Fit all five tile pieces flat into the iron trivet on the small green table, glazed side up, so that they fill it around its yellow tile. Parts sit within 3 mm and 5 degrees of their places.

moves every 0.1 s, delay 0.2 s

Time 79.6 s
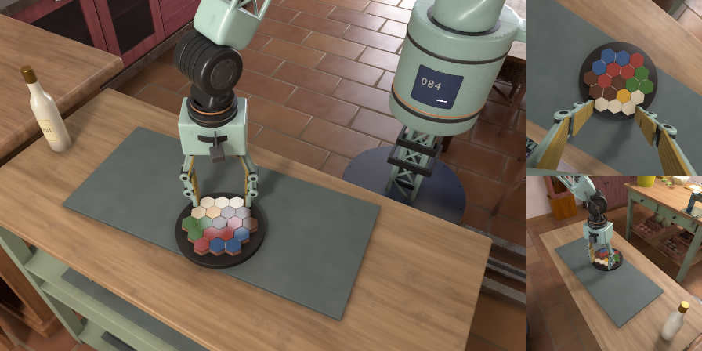C547 R477679408500600501400500501101e538506457

R502470502
R507462506
R512457511
R517458515
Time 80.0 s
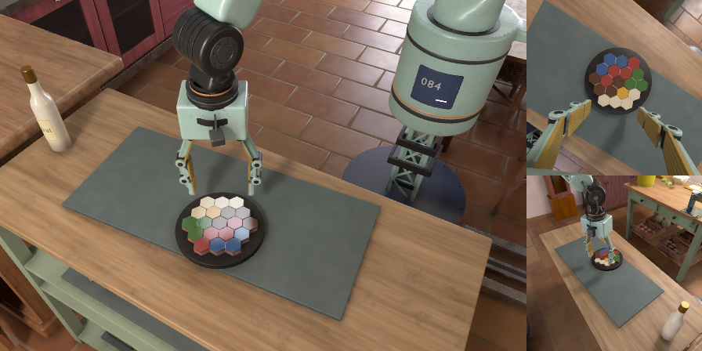C547 R479667409499600500400499501121e543497461

R521461519
R520470517
R515479513
R508490506
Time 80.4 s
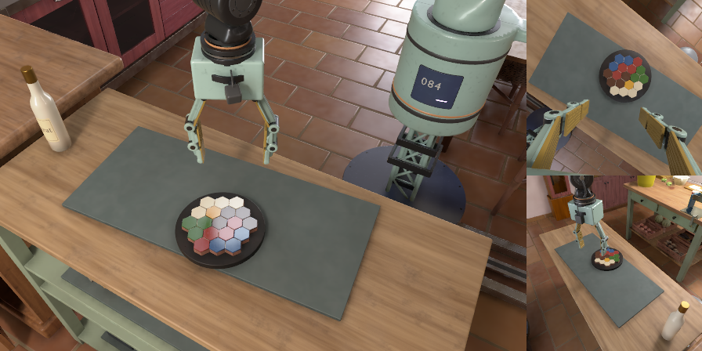C547 R487650416498600499400498501121e553483470

hold
hold
hold
hold
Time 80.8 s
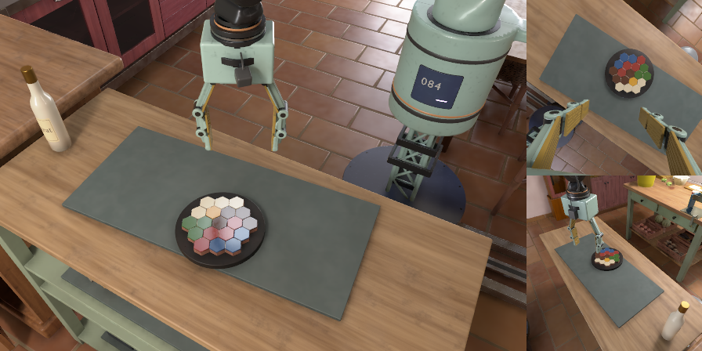C547 R489647418499600500400499501121e555481471

hold
hold
hold
hold
